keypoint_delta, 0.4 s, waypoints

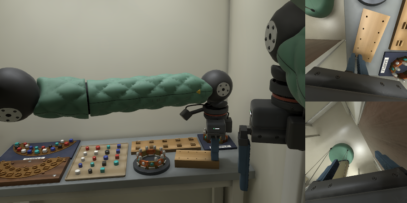R 180 238 332, 0 100 0, 97 0 -26, 110. L 160 395 712, 0 100 0, 16 0 99, 8. Base. Camera 1256, -2 30 95, 100 6 0

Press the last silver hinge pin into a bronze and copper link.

R500500500500500500500500500 L495467500500500492502500508 B500500500
